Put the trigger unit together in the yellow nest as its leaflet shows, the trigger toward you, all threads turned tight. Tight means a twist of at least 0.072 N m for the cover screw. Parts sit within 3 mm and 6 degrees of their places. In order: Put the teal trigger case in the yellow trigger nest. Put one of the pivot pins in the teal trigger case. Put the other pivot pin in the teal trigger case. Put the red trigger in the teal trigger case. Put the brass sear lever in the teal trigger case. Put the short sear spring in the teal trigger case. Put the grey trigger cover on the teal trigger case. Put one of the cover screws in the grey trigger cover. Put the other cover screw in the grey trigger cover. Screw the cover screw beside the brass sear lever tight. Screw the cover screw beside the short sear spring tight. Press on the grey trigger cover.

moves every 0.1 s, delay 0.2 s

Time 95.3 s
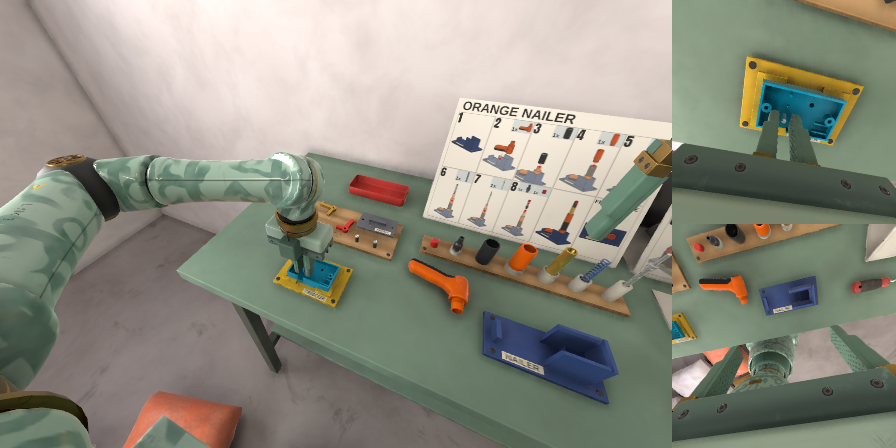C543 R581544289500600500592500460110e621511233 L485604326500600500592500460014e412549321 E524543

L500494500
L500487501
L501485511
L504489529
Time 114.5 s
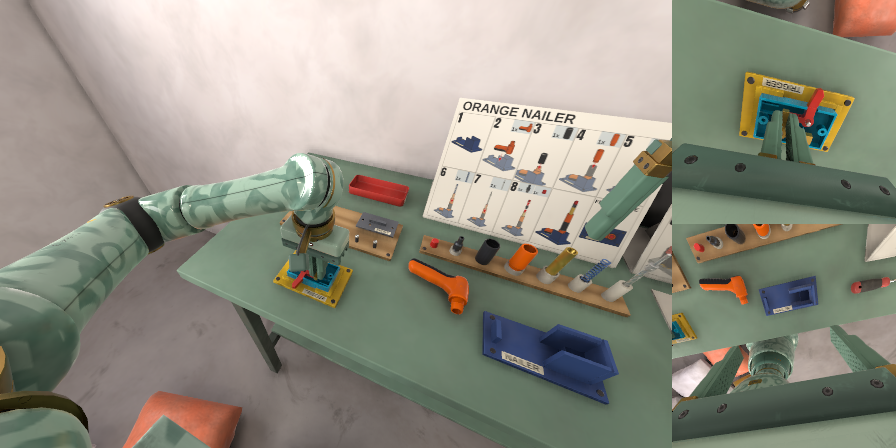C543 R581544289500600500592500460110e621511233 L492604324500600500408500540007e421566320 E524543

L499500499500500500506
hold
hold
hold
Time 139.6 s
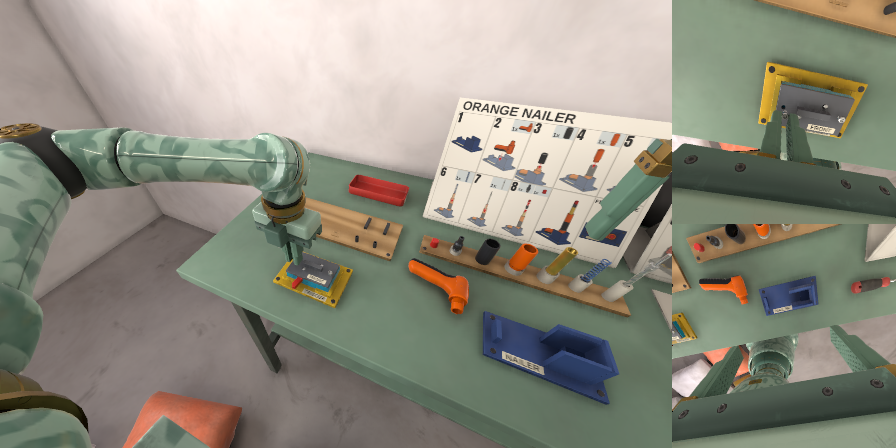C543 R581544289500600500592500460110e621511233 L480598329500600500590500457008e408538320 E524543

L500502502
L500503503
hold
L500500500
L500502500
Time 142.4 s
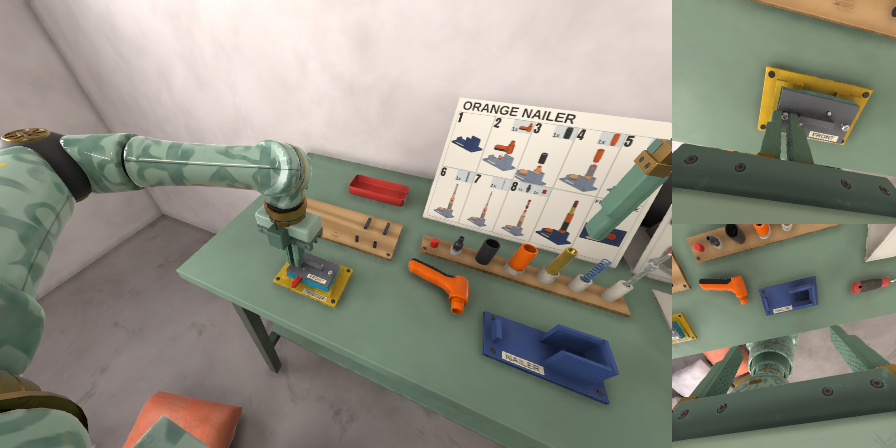C543 R581544289500600500592500460110e621511233 L480602330500600500590500457008e409540320 E524543

hold
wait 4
L500500500500512500500
L499500501500526500500
L499500501500538500500
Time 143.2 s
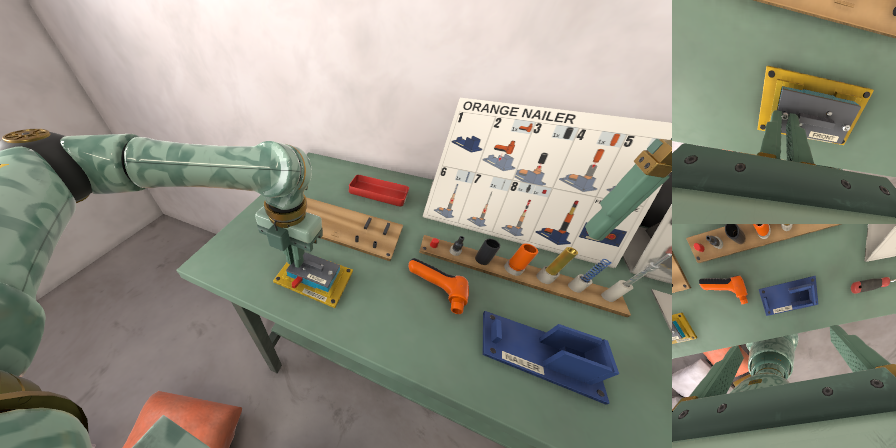C543 R581544289500600500592500460110e621511233 L480602330500600500589500455008e409540320 E524543

L499500502500548500500
L499500502500552500500
L499500502500553500500
L500500502500553500500
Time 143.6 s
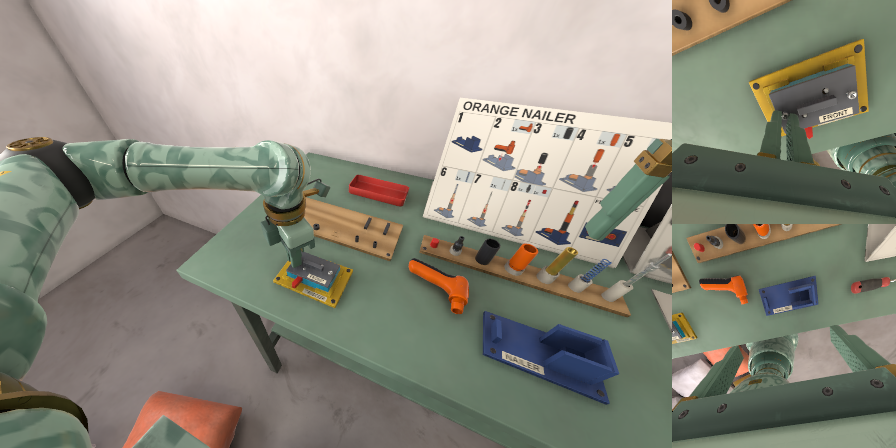C543 R581544289500600500592500460110e621511233 L480602331500600500545500411008e408543320 E524543

L500500502499552500500
L501500502499553500500
L501500502500553500500
L501500502500553499500
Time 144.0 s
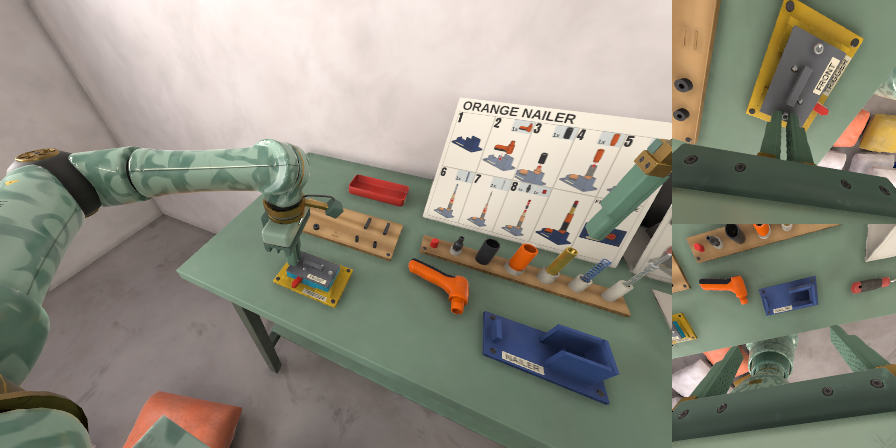C543 R581544289500600500592500460110e621511233 L480602332500600500466500406008e408546319 E524543

L502500501500553499500
L502500501500552500500
L502500500500553500500
L502500500500553500500
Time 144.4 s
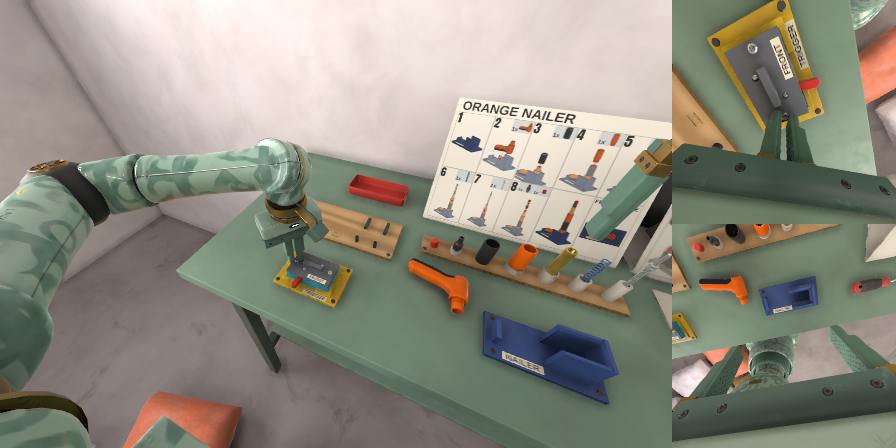C543 R581544289500600500592500460110e621511233 L480602333500600500408500460008e409550319 E524543

L502500500500549500500
L501500499500530500500
hold
L500500500
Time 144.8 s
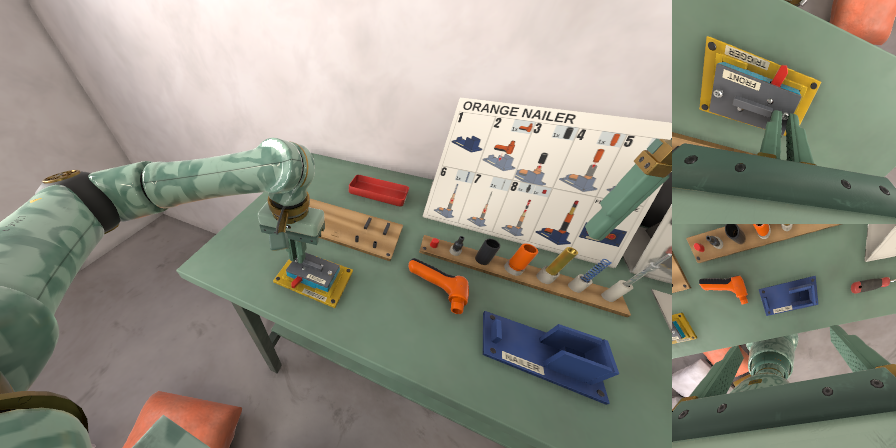C543 R581544289500600500592500460110e621511233 L481602333499600500406499533008e410554319 E524543

hold
L500500500500498500510
L499500500500489500504
L499500500500476500500
L498500500501462500500
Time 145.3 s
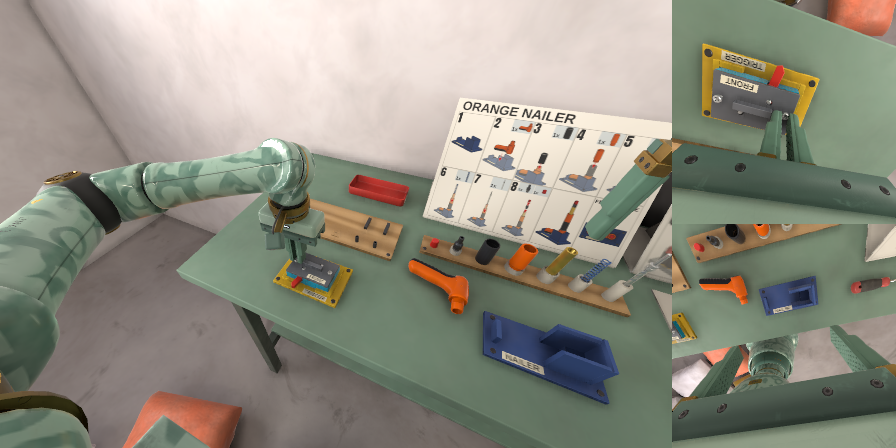C543 R581544289500600500592500460110e621511233 L481602333499600500406499535008e410554319 E524543

L497500500501452500500
L497500499500448500500
L498499498500447500500
L498499498501447500500
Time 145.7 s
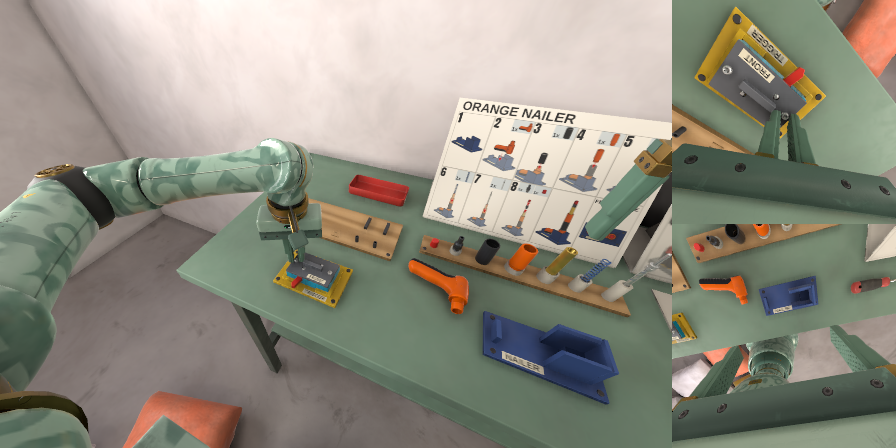C543 R581544289500600500592500460110e621511233 L480602333500600501402500482012e409551319 E524543

L498499498501447500500
L498499497500447500500
L499499497500447500500
L499500497501447500500
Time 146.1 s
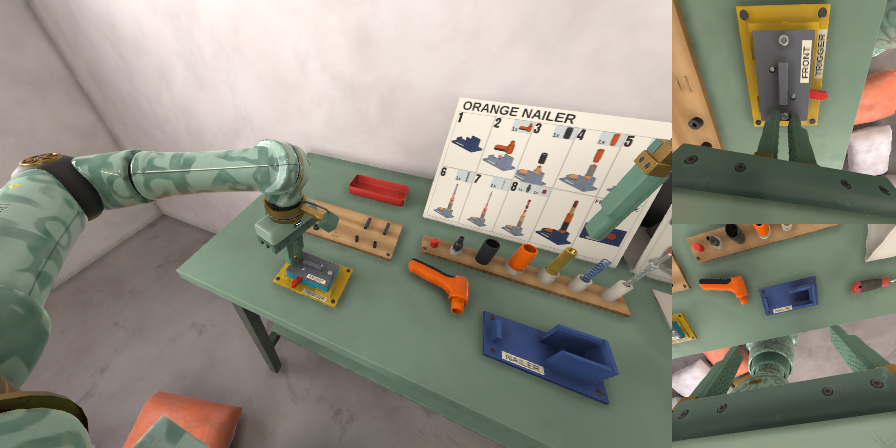C543 R581544289500600500592500460110e621511233 L479602332500600500446500416012e408547319 E524543

L500500497501447500500
L501499497500447500500
L501499497500448500500
L502499497500447500500
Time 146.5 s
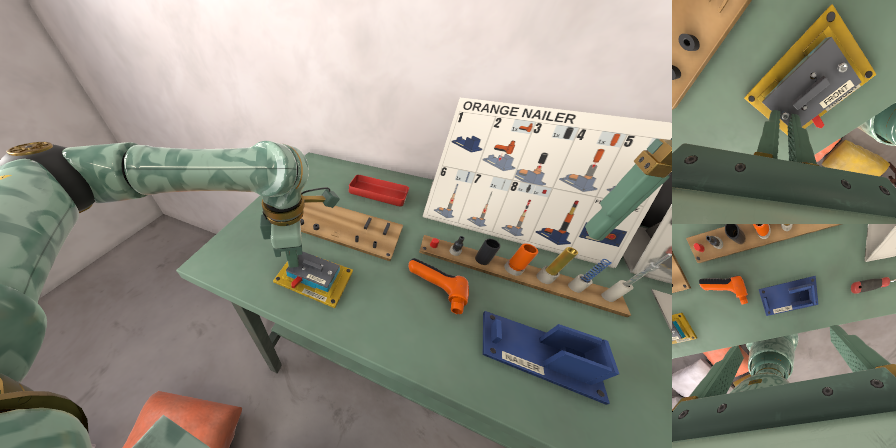C543 R581544289500600500592500460110e621511233 L479602331500600501525501403012e407544319 E524543

L502499497501451500500
L501499499501470500500
L500500499500490499500
hold
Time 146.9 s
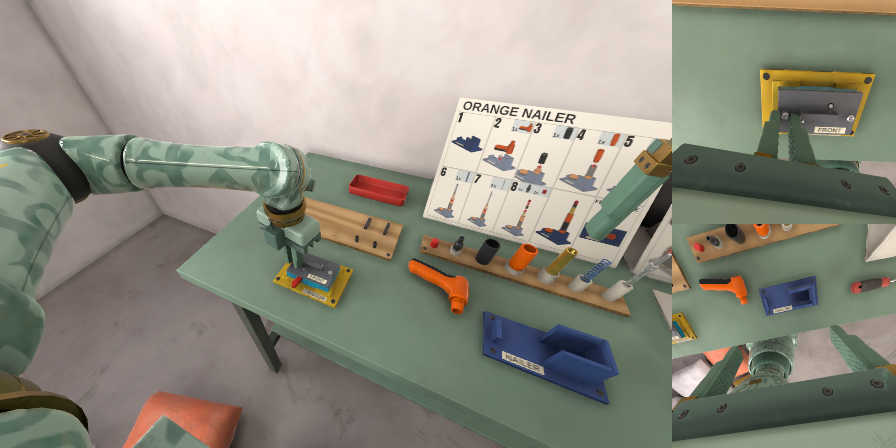C543 R581544289500600500592500460110e621511233 L480602330500600501586501449012e408540320 E524543

hold
L499499500500512500495
L499499501500525500500
L498500501500538500500
